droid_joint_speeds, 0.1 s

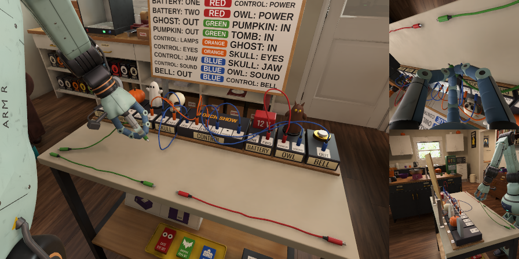R joints -30 14 113 -40 56 6, 402 112 113, 18 -42 -89, 66 72 -21, 2, tips 0 -6 141, 10 2 143, -10 2 143. Torso joints 201. Base. Camera -41 -224 491, 77 30 -56, 36 -93 0

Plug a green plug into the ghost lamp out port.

[-0.07, -0.03, -0.02, -0.11, -0.39, 1.00, 1.00, 0.000, 0.000, 0.000, 0.000, 0.000, 0.000, 0.000, 0.000, 0.000, 0.000, 0.000, 0.000, 0.00]
